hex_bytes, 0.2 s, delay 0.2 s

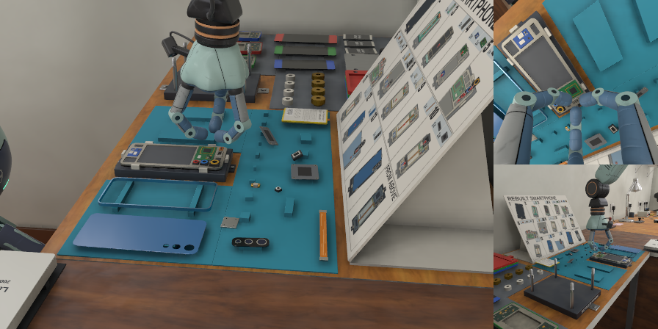R -53 358 752, -8 99 6, 93 5 36, 14, tips 0 -15 133, 13 7 132, -13 8 133. Base. Camera 399, 0 47 88, 100 0 0

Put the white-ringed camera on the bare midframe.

79A82E7F37E47F281BE8D80080C80080080080080C7F87FB800800800
